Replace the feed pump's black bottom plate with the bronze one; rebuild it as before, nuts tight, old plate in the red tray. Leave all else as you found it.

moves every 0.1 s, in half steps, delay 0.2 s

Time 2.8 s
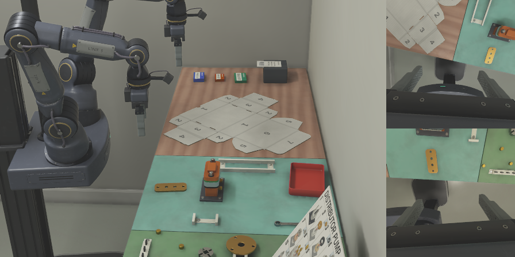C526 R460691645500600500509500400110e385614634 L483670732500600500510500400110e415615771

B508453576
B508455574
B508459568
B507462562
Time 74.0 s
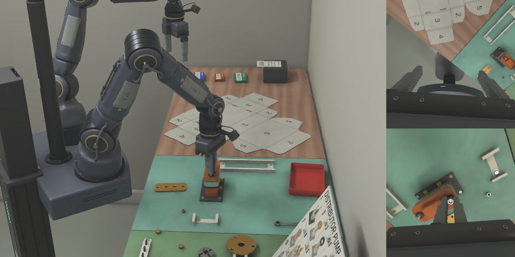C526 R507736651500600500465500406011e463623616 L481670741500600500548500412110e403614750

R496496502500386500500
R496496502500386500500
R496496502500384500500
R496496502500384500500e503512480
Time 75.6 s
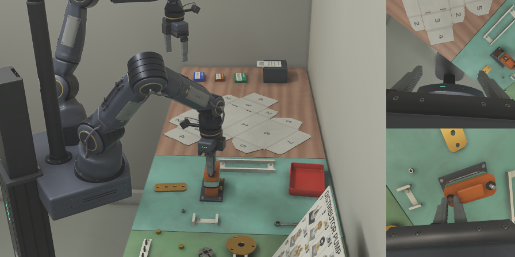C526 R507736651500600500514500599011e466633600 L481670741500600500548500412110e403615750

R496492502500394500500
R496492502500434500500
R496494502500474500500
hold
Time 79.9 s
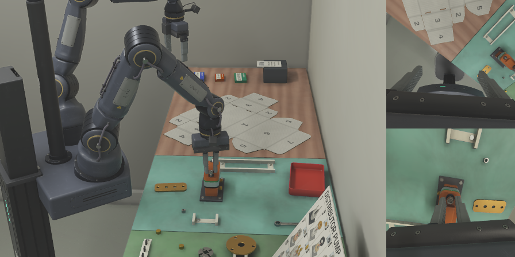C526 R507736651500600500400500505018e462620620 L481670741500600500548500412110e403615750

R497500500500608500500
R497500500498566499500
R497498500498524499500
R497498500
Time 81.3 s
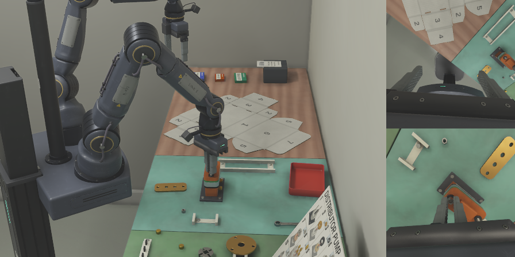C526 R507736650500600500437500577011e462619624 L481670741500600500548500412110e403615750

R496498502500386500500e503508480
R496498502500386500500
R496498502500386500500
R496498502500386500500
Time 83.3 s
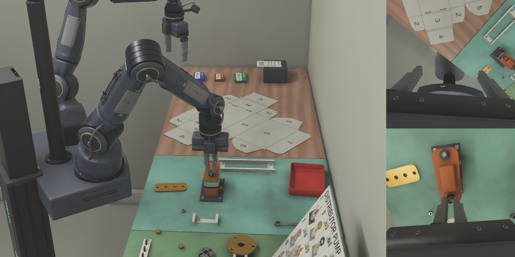C526 R507736651500600500600500508011e464627608 L481670741500600500548500412110e403615750

R497498500500386500500
R497498500500386500500
R497498500501388498500e504520475
R497496500501388498500
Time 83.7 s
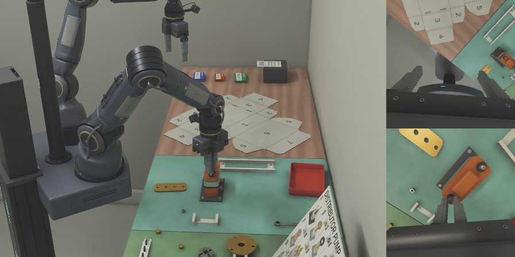C526 R507735651500600500561501580011e465630604 L481670741500600500548500412110e403614750

R497498500500388500500
R499498502500388500500
R499498502500386500500e510528472
R497498500500394500500
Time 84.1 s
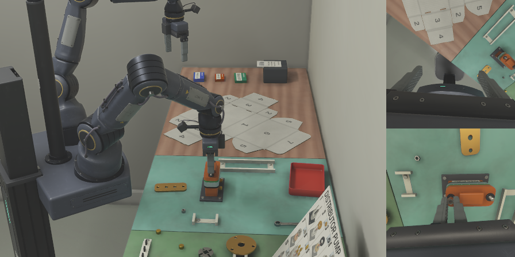C526 R507735651500600500482500598011e466634599 L481670741500600500548500412110e403614750

R497498500500432500500
R497498500500474500500
hold
hold
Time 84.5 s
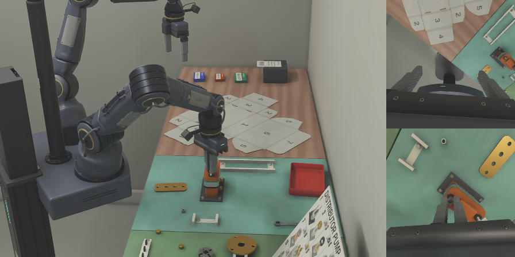C526 R507735650500600500436500577011e467638595 L481670740500600500548500412110e403614750

R497484500500504500500 L501504486500506500460
R500470497500514500500 L509510466500514500460
R514472483500546500500 L516520441500524500460
R530484465500580500500 L523528421500534500500
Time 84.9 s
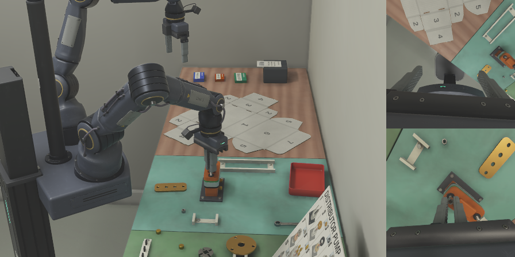C526 R507732650500600500440500580011e465635596 L482671737500600500544500410110e404615749

R540500453500596500500e496496505 L527534409500544500462
R544512448498598499500e506506499 L528536407498552499500
R544520448498600499500e514512498 L527538409498562499500
R543524450498602499500 L527540409498568499500
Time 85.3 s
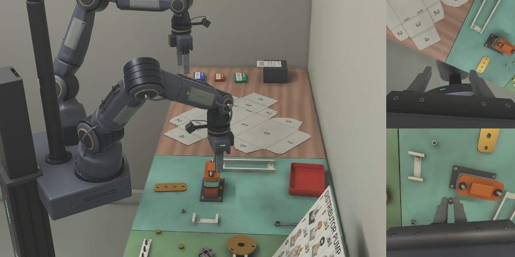C526 R516732641499600500500500600011e464634597 L488678719499600500515500401070e414618743

R539530455498600499500 L526542410498572499500
R539536455498602499500 L526546410500576500500
R535542459500600500500 L526548413500578500500
R531548461500600500500 L526552413498580499500
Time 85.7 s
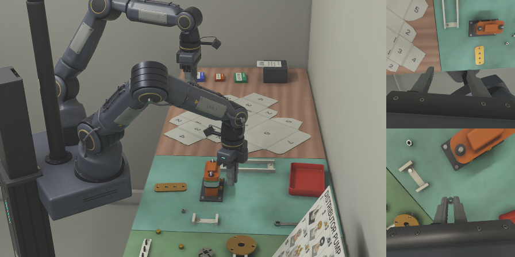C526 R525739631500600500568500573011e469637597 L495688700499600500462500407065e426624735

R525554469498600499500e532530498 L524554416498578499500
R519558477498596499500 L522558418498576499500
R509554489498568499500 L523562424498572499500
R503548497498540499500 L523568426498570499500
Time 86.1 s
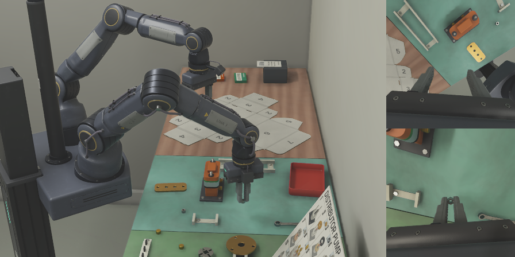C526 R532751624499600500600501509011e476643598 L501700681499600500418499443065e437634726

R497532500500518500500 L520574431500564497500
R497516500501506498512 L516578439500556497500
R496506502 L512584450498548499500
L509584466500538500500
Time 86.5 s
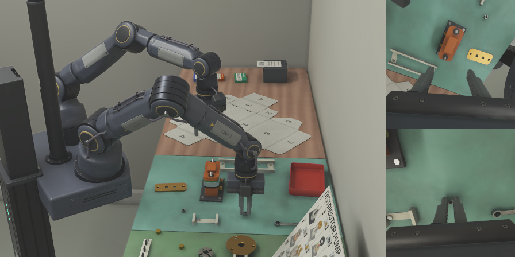C526 R532758624500600500600500490011e480647598 L507716666500600500401500488065e446648715

L505570481500526500500
L499546492498514499500
L498522499498506499500
hold
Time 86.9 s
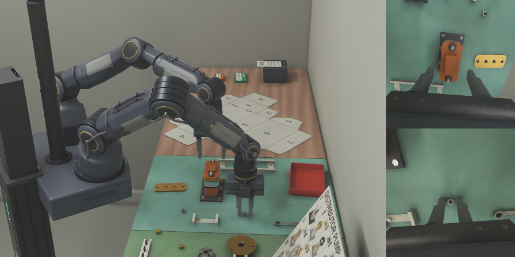C526 R532759624500600500600500490023e480647598 L508731661499600500400499509065e450657711

hold
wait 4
L496498502
L493498502
hold
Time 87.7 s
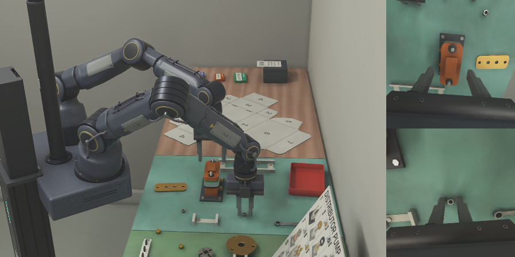C526 R532759624500600500600500490023e480647598 L508732661499600500400499510065e450657711

L496496502
hold
hold
L499516502501502498500
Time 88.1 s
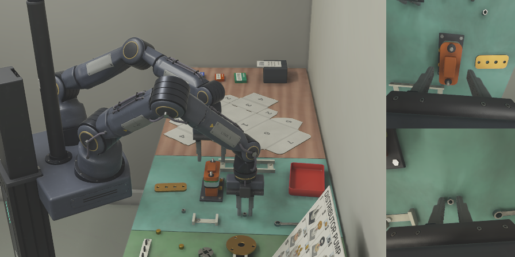C526 R532759624500600500600500490023e480647598 L508731661499600500400499509065e450656711

L499536502
L499556502
L499562502
L497554500
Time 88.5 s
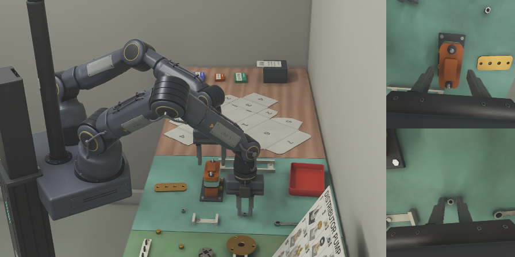C526 R532759624500600500600500490023e480647598 L508738661500600500401500510065e451659711

L497540500
L497518500
hold
hold
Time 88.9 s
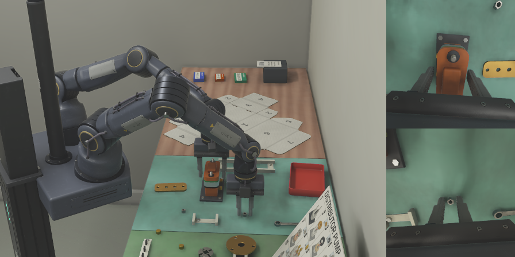C526 R532759624500600500600500490023e480647598 L508748661500600500401500510065e452663710

L497496500498500499460
L497498500498500499460
L496498502500500500460
hold
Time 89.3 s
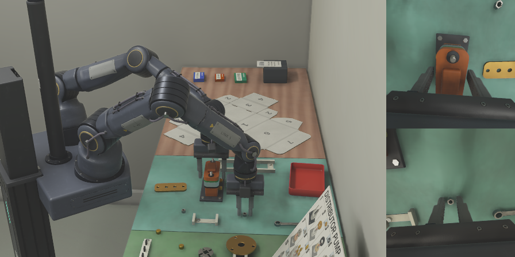C526 R532759624500600500600500490023e480647598 L508747661500600500401500510065e452663710

L497498500500500500460
L497498500500500500460
L497498500500500500490
L497498500500500500490
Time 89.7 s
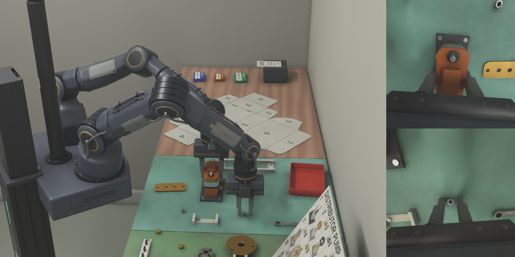C526 R532759624500600500600500490023e480647598 L508747661500600500401500510048e452663710

L497498500500500500490
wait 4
L497484500
R497496500 L497466500
R497482500 L497448500
R496462502500500500520 L496438502
R489438514 L497436500
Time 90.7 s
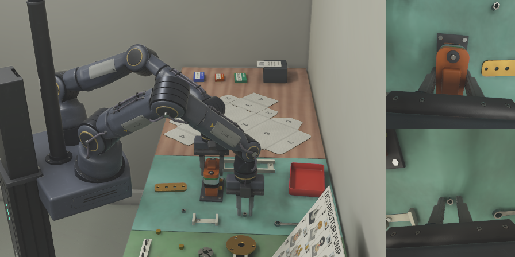C526 R532758624500600500600500490023e479646598 L508742661500600500401500510048e451661711

R479422526 L497440507
R466422545 L490450535
R457430560 L483456566
R448442574e470460525 L477466592
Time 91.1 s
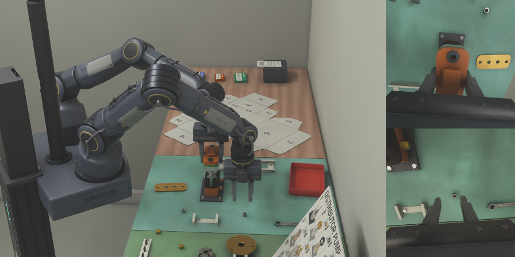C526 R528743629500600500600500490043e472636602 L508731664500600500401500510048e449654713

R446452577e474468523 L476476604e483454589
R442462582 L475482608
R442472582 L475486608
R447492573 L474488605
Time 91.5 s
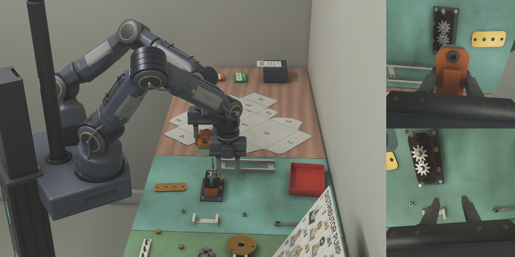C526 R517733645500600500600500490043e465628607 L503726685500600500401500510048e444643732

R454508563 L475492608
R473516537 L473496607
R487516516 L473500610
R496510502 L474502602
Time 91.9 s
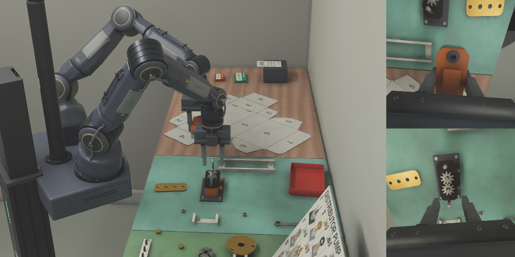C526 R508733657500600500600500490043e466627611 L497725707500600500401500510048e437636748

L476506594
L483510563
L489512540
R499498502 L496506515
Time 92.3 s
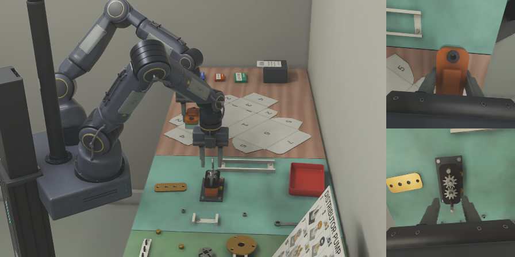C526 R508735658500600500600500490043e467627611 L493727726500600500401500510048e430634759

L497500503
hold
hold
R497510500500522500500
R497524500500542500500
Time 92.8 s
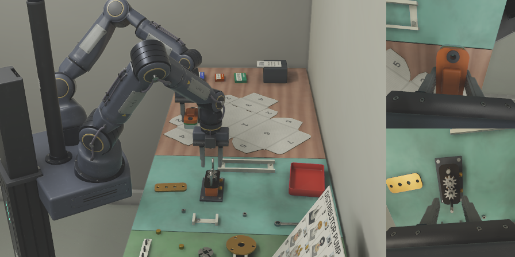C526 R508735658500600500600500490043e467627611 L492729728500600500401500510048e430634760

R497542500500542500500
R497552500500534500500
R496544499500520500500e533526501
R496528499500506500460
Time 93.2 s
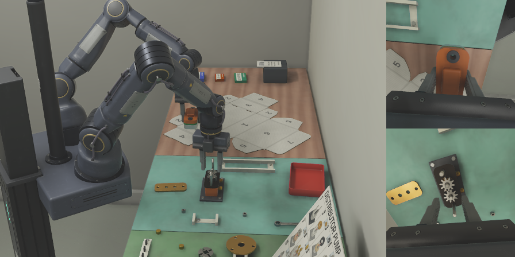C526 R508742658500600500594500466043e473630613 L492729728500600500401500510048e430634760

R497510500500500500460
R496502502498500499460
R496498502498500499464
R496498502
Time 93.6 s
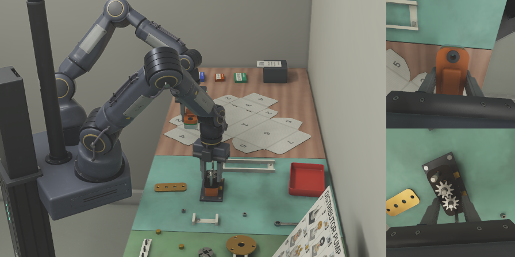C526 R508747657499600500592501460031e476633613 L492729728500600500401500510048e430634760

hold
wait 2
R496480502
R497460500
R497440500
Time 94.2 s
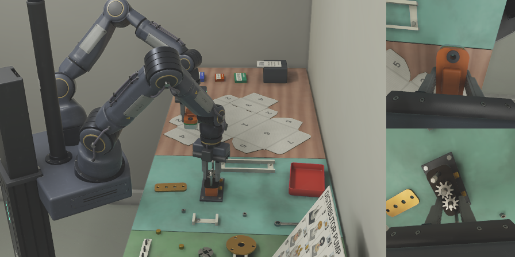C526 R508747657500600500592500460031e475632613 L492729728500600500401500510048e430634760

R500432500
R513436497
R531452494
R561484485
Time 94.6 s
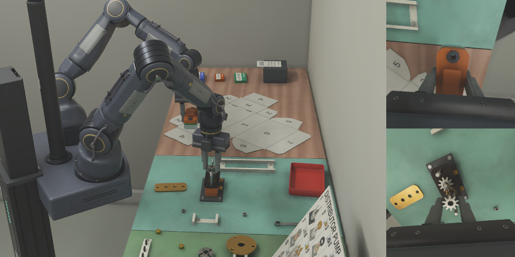C526 R508735657500600500592500460031e466626613 L492729728500600500401500510048e430634760

R586518477
R595544474
R584560478e573568489
R568578483
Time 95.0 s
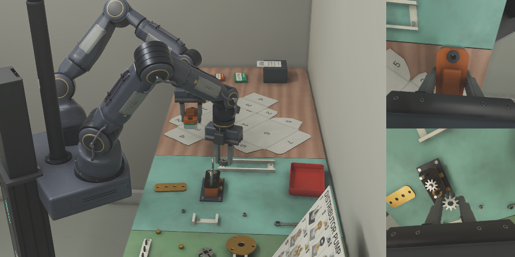C526 R523734654499600500592501460031e475633612 L492729728500600500401500510048e430634760

R550590486
R525582494
R507564498
R499540502
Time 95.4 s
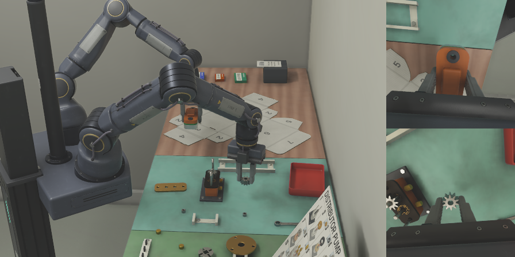C526 R537751651499600500592501460031e488647611 L493729728500600500401500510048e430634760

R497520500501500498512
R497508500
hold
hold
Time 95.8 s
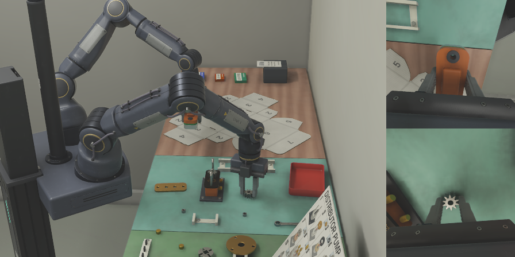C526 R538758651500600500592500460031e490650612 L492729728500600500401500510048e430634760

hold
hold
hold
hold
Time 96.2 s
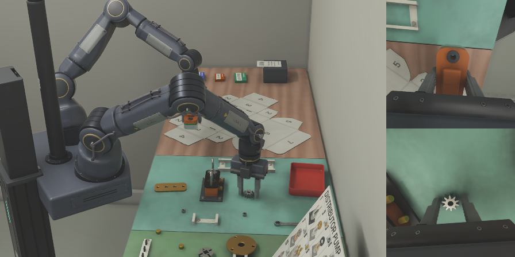C526 R538759651500600500592500460043e491651612 L493729728500600500401500510048e430634760

hold
R497482500
R496464502
R493442502500498500500
R487426507500496500500
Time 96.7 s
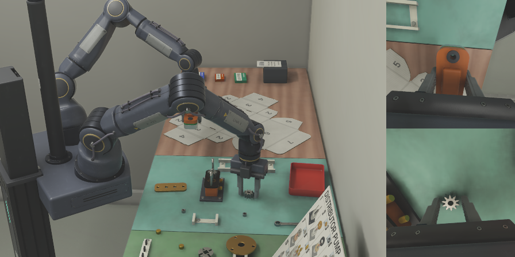C526 R538757650500600500592500460043e489648612 L493729728500600500401500510048e430634760

R473416514500490500500
R454418522500484500500e456452498
R436432531500480500500e454454499
R424448537500478500500e457458506
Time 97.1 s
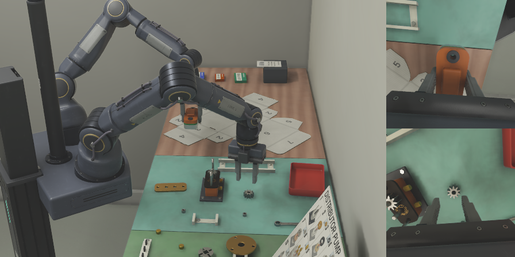C526 R533741653500600500594500465043e481638611 L492729728500600500401500510048e430634760

R416466543500476500500e462464508
R416482543500478500500
R431500534499482502500
R449512525499486502500
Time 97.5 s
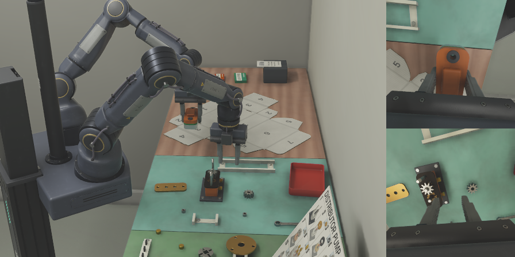C526 R517732660500600500598500481043e471629612 L492729728500600500401500510048e430634760

R473516514502490501500
R489512504
R497506500500500500500
hold
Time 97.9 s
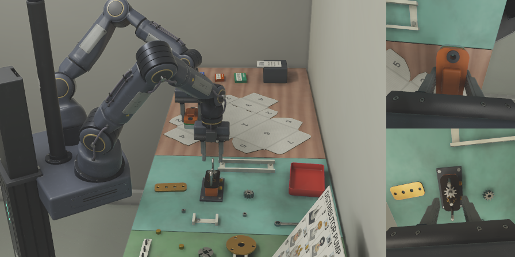C526 R509734665500600500600500491043e472629613 L492729728500600500401500510048e430634760

hold
hold
R497510500
R497524500
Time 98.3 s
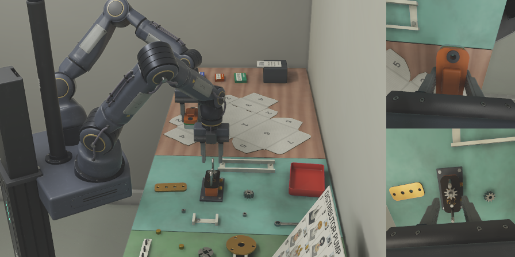C526 R509735665500600500600500490043e472629613 L492729728500600500401500510048e430634760

R497542500
R497550500
R497544500
R497528500
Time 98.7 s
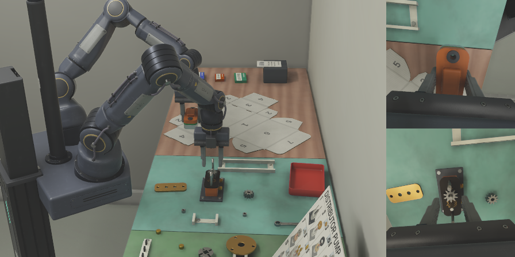C526 R509742665500600500600500490043e477633614 L492729728500600500401500510048e430634760

R497512500
hold
hold
R497498500500500500460
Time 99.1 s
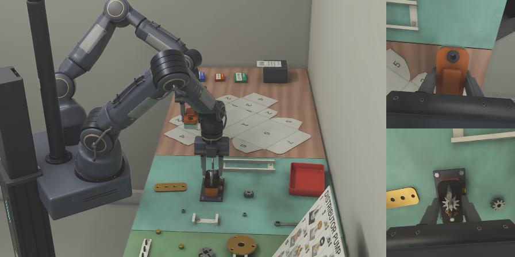C526 R509747665500600500600500490043e480635615 L492729728500600500401500510048e430634760

R497498500500500500460
R497498500500500500460
R497498500500500500460
hold
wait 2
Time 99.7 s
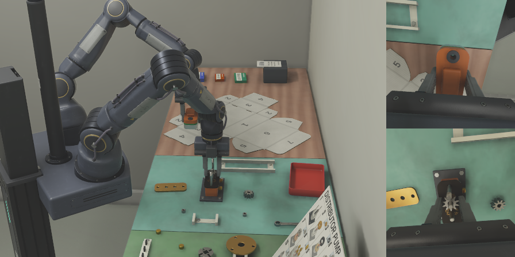C526 R509747664499600500600500490031e480635615 L492729728500600500401500510048e430634760

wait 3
R497480500
R497458500
R496440502
R499432502
R513438500e475484493
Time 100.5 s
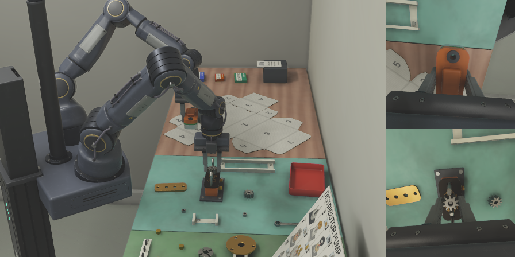C526 R509740665499600500600501490031e475631614 L492729728500600500401500510048e430634760

R533452501
R566486501
R590518503
R596544502
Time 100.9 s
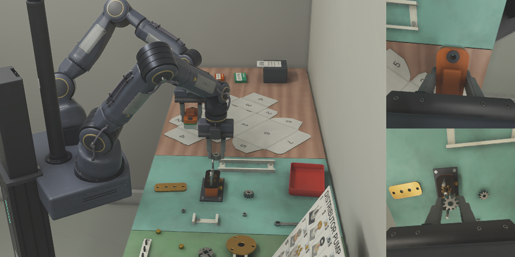C526 R516731665499600500600501490031e474631613 L492729728500600500401500510048e430634760

R588562502500500497500
R571580501
R550588502e558572511
R526580500
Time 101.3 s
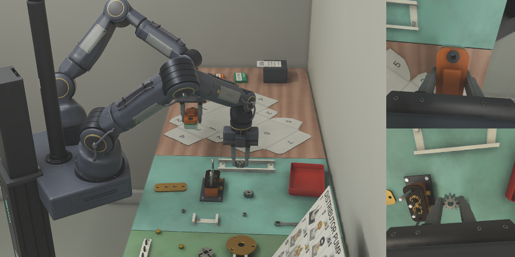C526 R535744665499600500600501490031e489645617 L493729728500600500401500510048e430634760

R508564499
R500542500
R497522503501500498512
hold
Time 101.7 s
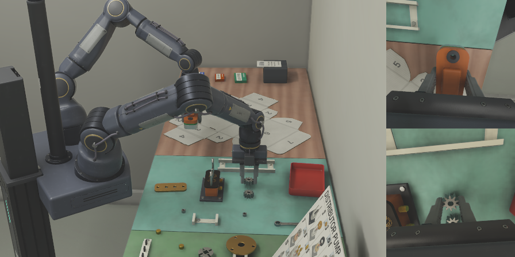C526 R539758665500600500600500490031e496654618 L492729728500600500401500510048e430634760

R497500500500500500500
hold
hold
hold
